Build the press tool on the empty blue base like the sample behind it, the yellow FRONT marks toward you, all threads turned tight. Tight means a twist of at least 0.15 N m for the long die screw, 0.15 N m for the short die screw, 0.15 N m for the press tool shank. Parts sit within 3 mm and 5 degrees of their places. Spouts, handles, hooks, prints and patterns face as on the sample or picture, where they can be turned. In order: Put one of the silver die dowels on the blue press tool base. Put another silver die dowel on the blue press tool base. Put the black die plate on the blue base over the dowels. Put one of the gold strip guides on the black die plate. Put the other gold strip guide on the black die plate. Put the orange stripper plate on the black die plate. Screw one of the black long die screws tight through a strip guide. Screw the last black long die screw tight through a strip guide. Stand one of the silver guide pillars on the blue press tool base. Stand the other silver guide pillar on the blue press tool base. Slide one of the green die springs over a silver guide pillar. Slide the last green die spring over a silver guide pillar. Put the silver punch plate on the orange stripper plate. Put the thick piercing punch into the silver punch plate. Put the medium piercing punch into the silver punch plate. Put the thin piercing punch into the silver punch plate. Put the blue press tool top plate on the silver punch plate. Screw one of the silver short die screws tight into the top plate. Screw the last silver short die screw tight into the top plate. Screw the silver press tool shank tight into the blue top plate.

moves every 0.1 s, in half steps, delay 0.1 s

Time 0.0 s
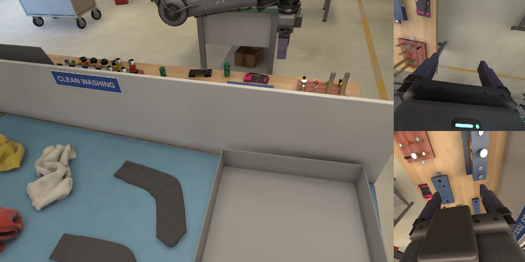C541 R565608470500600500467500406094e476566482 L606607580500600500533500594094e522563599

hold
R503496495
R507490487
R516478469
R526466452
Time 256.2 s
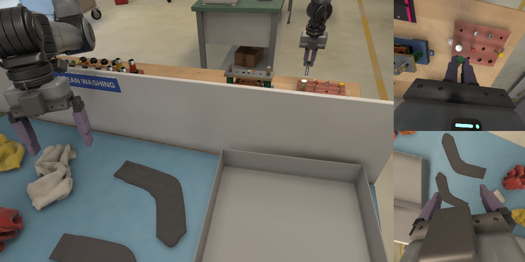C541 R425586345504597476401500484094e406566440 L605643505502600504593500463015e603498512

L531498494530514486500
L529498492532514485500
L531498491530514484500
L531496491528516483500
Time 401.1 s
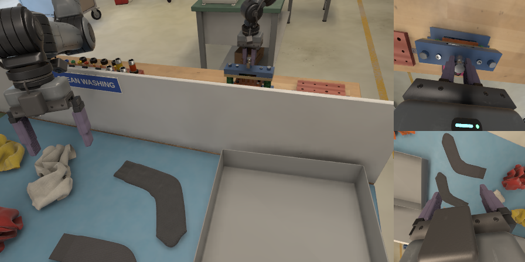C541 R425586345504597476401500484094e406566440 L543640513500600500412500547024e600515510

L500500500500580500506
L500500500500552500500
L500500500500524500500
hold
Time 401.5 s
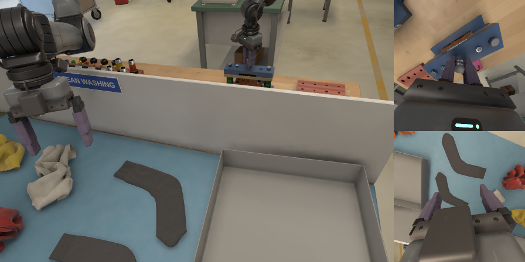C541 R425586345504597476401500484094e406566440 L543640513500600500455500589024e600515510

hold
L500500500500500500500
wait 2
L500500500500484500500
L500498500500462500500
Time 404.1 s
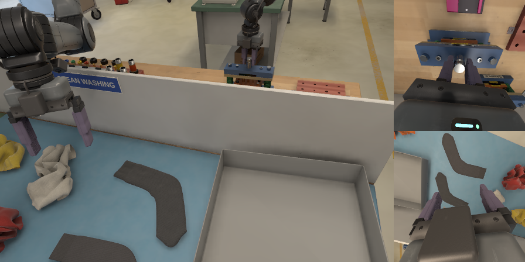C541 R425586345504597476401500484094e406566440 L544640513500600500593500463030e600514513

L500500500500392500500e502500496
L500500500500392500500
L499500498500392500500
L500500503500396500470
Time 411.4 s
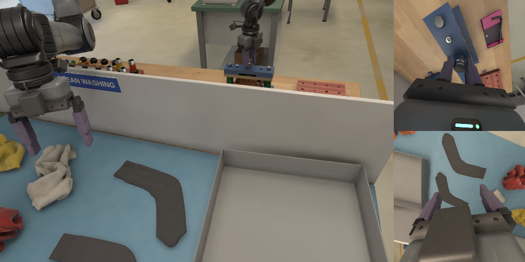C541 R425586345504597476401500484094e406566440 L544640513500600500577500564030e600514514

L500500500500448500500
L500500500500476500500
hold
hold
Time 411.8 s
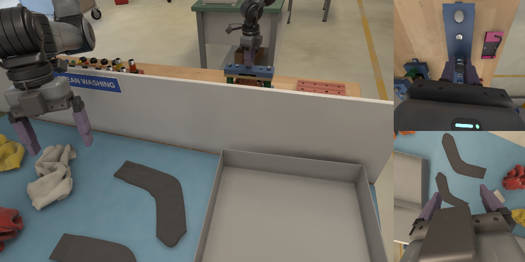C541 R425586345504597476401500484094e406566440 L544640513500600500552500586024e600514514

L500500500500516500500
L500500500500536500500
L500500500500568500500
L500500500500596500500e501502492
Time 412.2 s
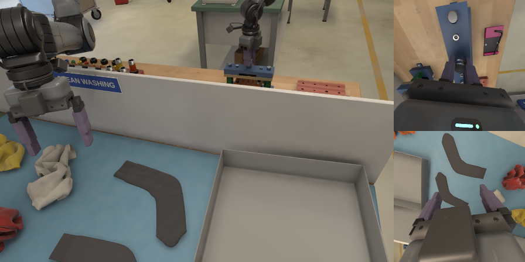C541 R425586345504597476401500484094e406566440 L544640513500600500568500574024e600514514

L500500500500608500500
L500500500500610500500
L500500500500608500500
L500500500500610500500
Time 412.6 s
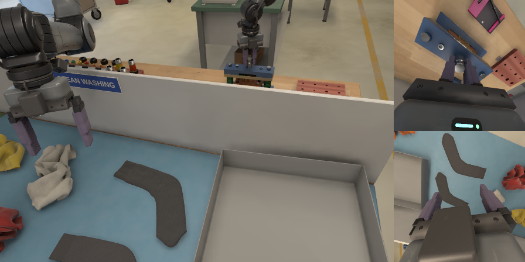C541 R425586345504597476401500484094e406567440 L544640513500600500600500502024e600515513

L500500500500610500500
L500500500500608500500
L500500500500610500500
L500500500500610500500
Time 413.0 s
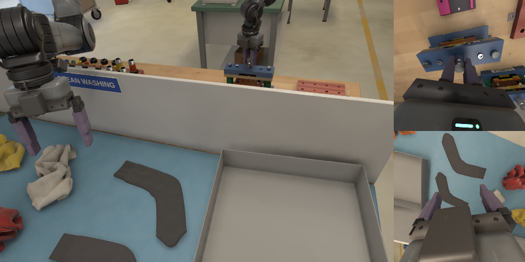C541 R425586345504597476401500484094e406566440 L544640513500600500569500427024e600515513

L500500500500610500500e500502490
L500500500500608500500
L500500500500608500500
L500500500500610500500
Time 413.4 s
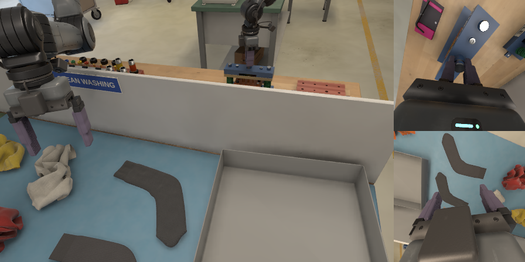C541 R425586345504597476401500484094e406566440 L544640513500600500493500400024e600515511

L500500500500610500500
L500500500500610500500
L500500500500610500500
L500500500500610500500
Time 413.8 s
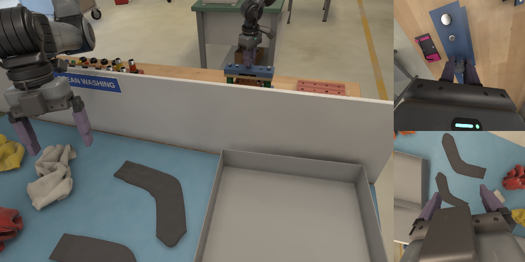C541 R425586345504597476401500484094e406566440 L544640513500600500421500439024e600515511

L500500500500608500500
L500500500500608500500e501502489
L500500500500610500500
L500500500500610500500
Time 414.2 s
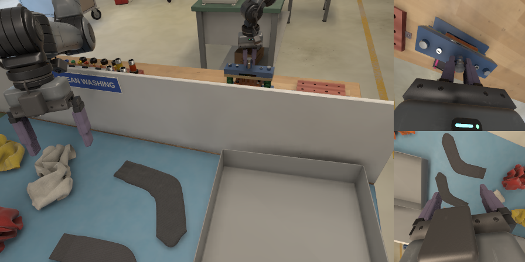C541 R425586345504597476401500484094e406566440 L544640513500600500402500517024e600515510

L500500500500610500500
L500500500500604500510
L500500500500578500506
L500500500500550500500
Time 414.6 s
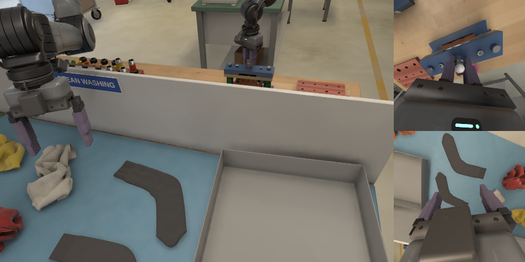C541 R425586345504597476401500484094e406567440 L544640513500600500443500582024e600515509

L500500500500526500500
hold
hold
hold
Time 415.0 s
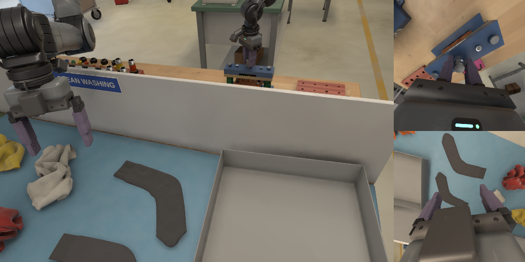C541 R425586345504597476401500484094e406567440 L544640513500600500457500590030e600515509

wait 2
L500500500500484500500
L500500500500462500500
L500500500500430500500
L500500500500402500500
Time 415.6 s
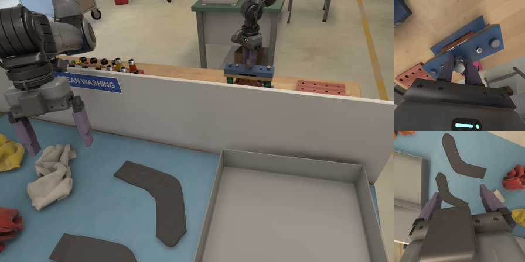C541 R425586345504597476401500484094e406567440 L543640513500600500445500584030e600515509

L500500500500392500500
L500500500500388500500
L500500500500388500500
L500500500500388500500e500500497
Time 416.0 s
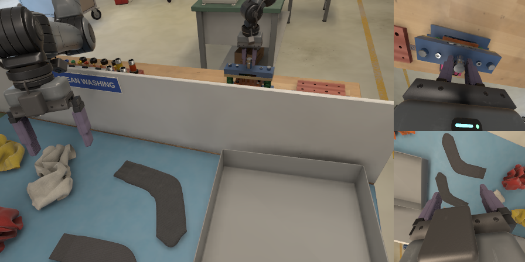C541 R425586345504597476401500484094e406567440 L543640513500600500402500520030e600515511

L500500500500388500500
L502500499500388500500
L501500502502388499500
L501500502502390499500
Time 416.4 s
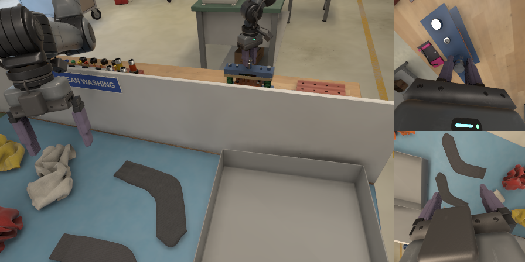C541 R425586345504597476401500484094e406566440 L544640513500600500421499439030e600515511

L499500498500390500500
L500498500499388498500
L500498500500388500500
L500500500500388500500
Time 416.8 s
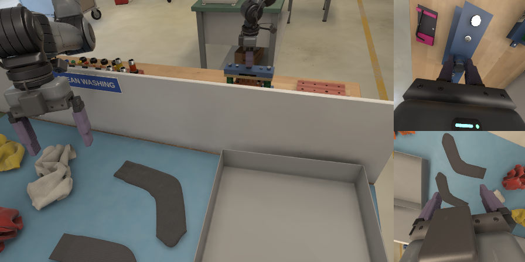C541 R425586345504597476401500484094e406567440 L544640513500600500492500400030e600515512

L500500500500388500500
L498500501500388500500
L500500500500388500500e500500497
L500500500500388500500
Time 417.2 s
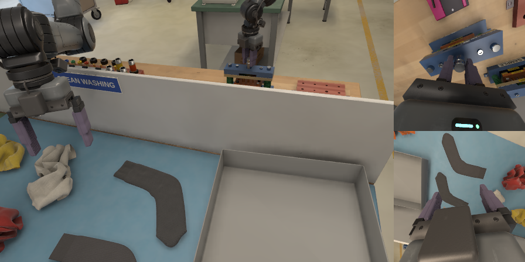C541 R425586345504597476401500484094e406567440 L543640513500600500570500429030e600515513

L502500499500388500500
L501500502500388500500
L500500500500388500500
L500500500500388500500
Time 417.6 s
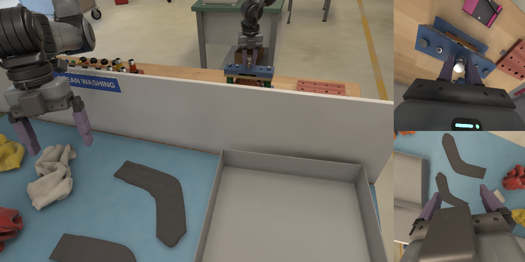C541 R425586345504597476401500484094e406566440 L544640513500600500600500506030e600515513

L500500500500388500500
L500500500500394500470
L500500500500420500500
L500500500500450500500
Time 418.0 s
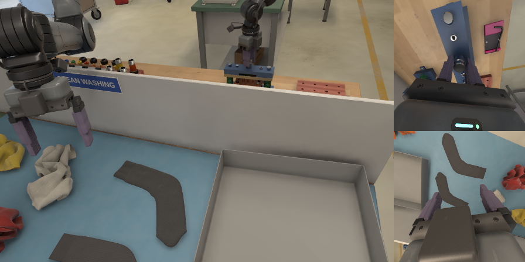C541 R425586345504597476401500484094e406566440 L544640513500600500562500578030e600515514

L500500500500476500500
hold
hold
L500500500500516500500
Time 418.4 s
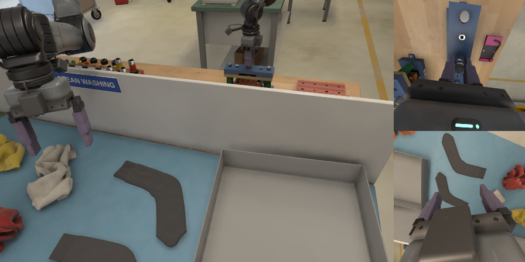C541 R425586345504597476401500484094e406566440 L544640513500600500542500591024e600514514

L500500500500538500500
L500500500500570500500
L500500500500598500500e500502490
L500500500500610500500
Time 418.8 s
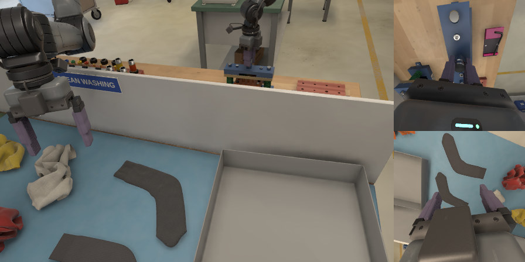C541 R425586345504597476401500484094e406566440 L544640513500600500567500574024e600514514

L500500500500612500500
L500500500500612500500
L500500500500612500500
L500500500500614500500
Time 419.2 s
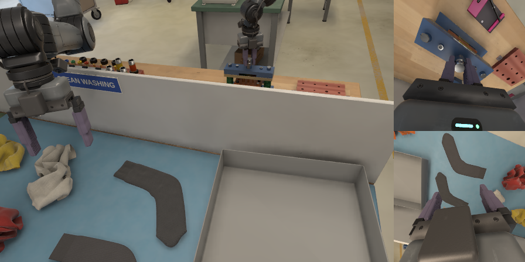C541 R425586345504597476401500484094e406566440 L544640513500600500600500499024e600515513

L500500500500612500500
L500500500500612500500
L500500500500612500500
L500500500500612500500
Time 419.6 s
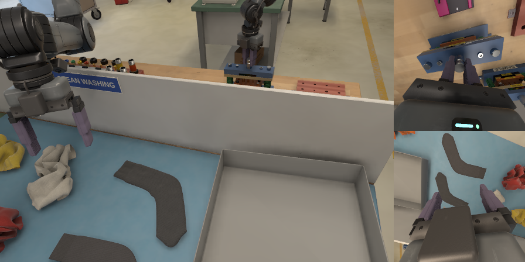C541 R425586345504597476401500484094e406566440 L544640513500600500565500424024e600515513

L500500500500614500500e501502489
L500500500500612500500
L500500500500612500500
L500500500500612500500
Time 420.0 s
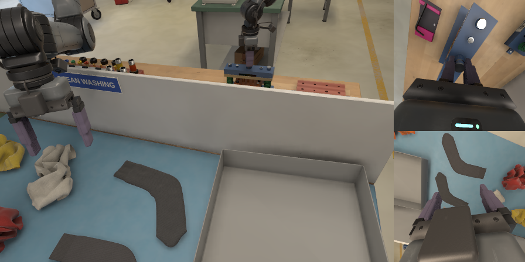C541 R425586345504597476401500484094e406566440 L544640513500600500485500401024e600515511

L500500500500612500500
L500500500500614500500
L500500500500608500500
L500500500500582500500
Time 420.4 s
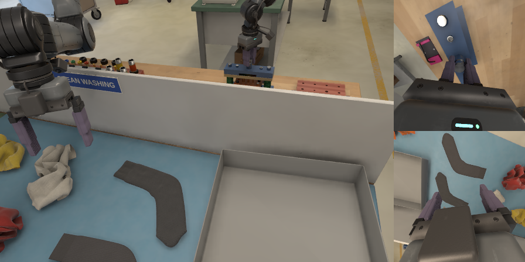C541 R425586345504597476401500484094e406566440 L544641513500600500415500447024e600515511

L500500500500554500500
L500500500500540500500
L500500500500534500500
L500500500500532500500
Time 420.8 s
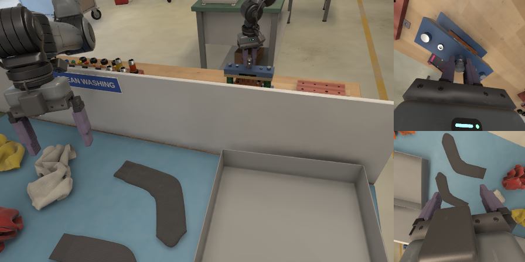C541 R425586345504597476401500484094e406566440 L544641513500600500400500491024e600515511

L500500500500532500500
L500500500500534500500
L500500500500534500500
L500500500500534500500
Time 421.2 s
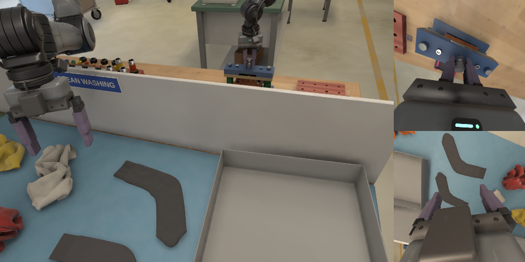C541 R425586345504597476401500484094e406566440 L544641513500600500401500515025e600515511

L500500500500534500500
L500500500500536500500e500502490
L500500500500532500500
L500500500500520500500
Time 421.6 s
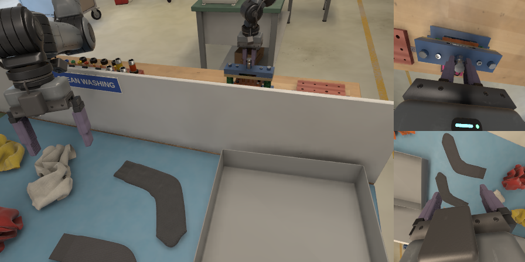C541 R425586345504597476401500484094e406566440 L544641513500600500407500538025e600515510

L500500500
hold
hold
L500500500500514500500
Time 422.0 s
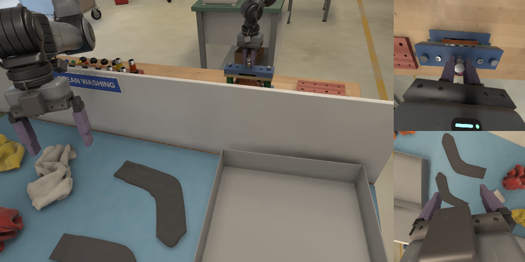C541 R425586345504597476401500484094e406566440 L544641513500600500411500545024e600515509

L500500500500526500500
L500500500500532500500
L500500500500534500500
L500500500500534500500
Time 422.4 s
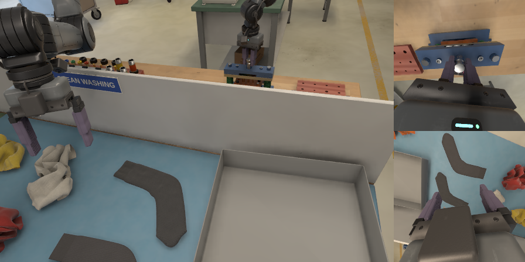C541 R425586345504597476401500484094e406566440 L544641513500600500420500559025e600515509

L500500500500532500500
L500500500500532500500
L500500500500530500500
L500500500500520500500
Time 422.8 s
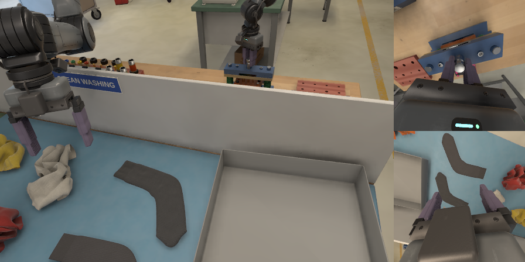C541 R425586345504597476401500484094e406566440 L544641513500600500435500576025e600515509

hold
hold
L500500500500502500510
L500500500500502500509
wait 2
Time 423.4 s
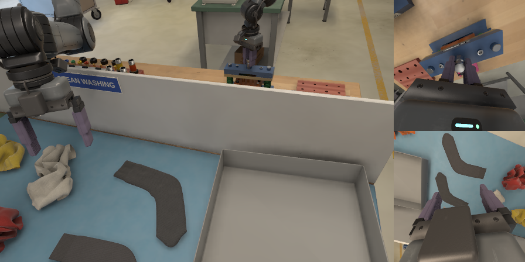C541 R425586345504597476401500484094e406566440 L544641513500600500439500579024e600515509

hold
hold
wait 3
L500490500
L500478500
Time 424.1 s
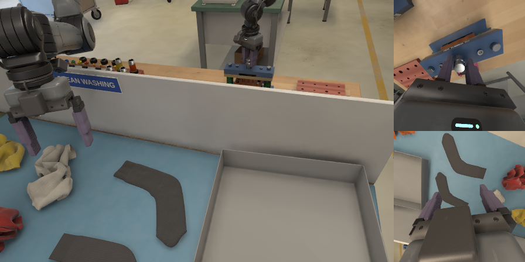C541 R425586345504597476401500484094e406566440 L544641513500600500440500580033e600515509

L500458500
L496442498500500500540
L480444498500500500540
L463456496500500500540
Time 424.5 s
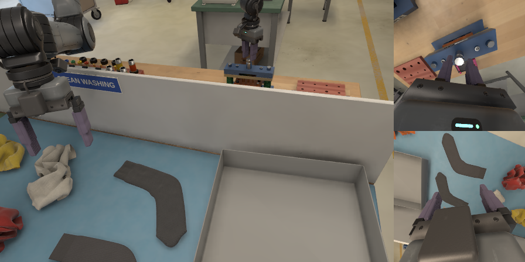C541 R425586345504597476401500484094e406566440 L543632513500600500440500580033e602508513

L459470497500500500540
L469480496500500500540
L479488496
L486492498
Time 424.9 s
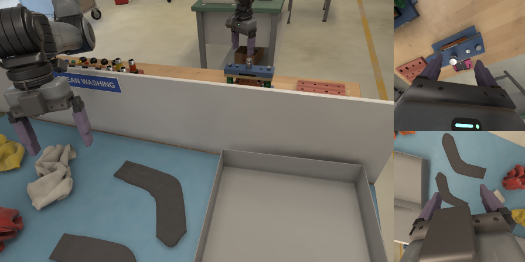C541 R425586345504597476401500484094e406566440 L536624512500600500440500580083e601508513

L492496499
L496498501
hold
L500500500
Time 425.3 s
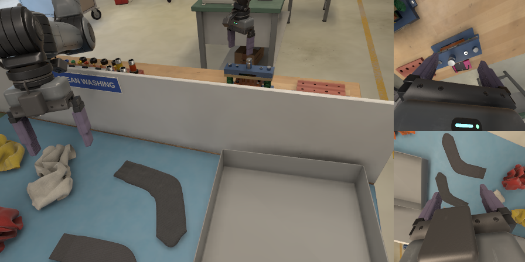C541 R425586345504597476401500484094e406566440 L534623512500600500440500580094e601509513

hold
hold
hold
hold
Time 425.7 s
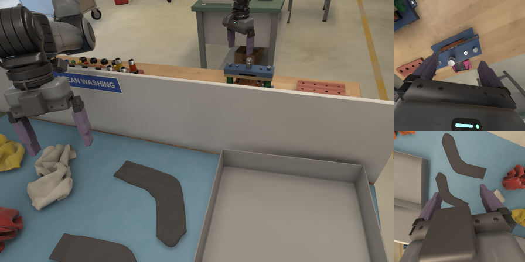C541 R425586345504597476401500484094e406566440 L534623512500600500440500580094e601509513

hold
hold
hold
hold
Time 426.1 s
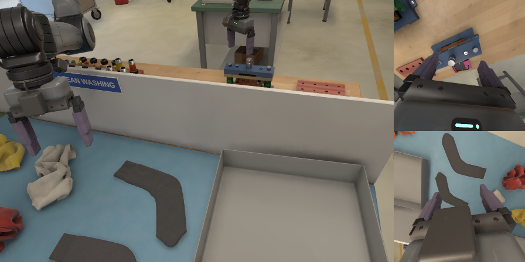C541 R425586345504597476401500484094e406566440 L534623512500600500440500580094e601509513

done
